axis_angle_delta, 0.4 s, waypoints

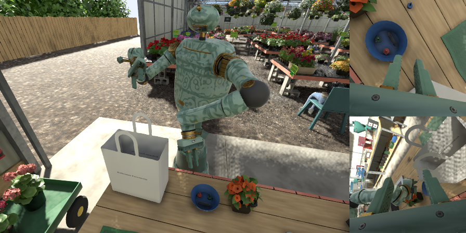R 442 44 505, 34 84 -43, 38 -54 -76, 50. L 348 397 220, 13 51 -85, 99 0 15, 22. Camera 702 766 777, -47 -71 -52, -84 54 3

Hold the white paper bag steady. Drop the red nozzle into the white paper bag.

right position: 1.3 7.0 -5.5; rotation: -0.14 0.84 -0.53 27.7
left position: -2.8 0.6 -9.7; rotation: 0.70 0.59 0.42 13.1
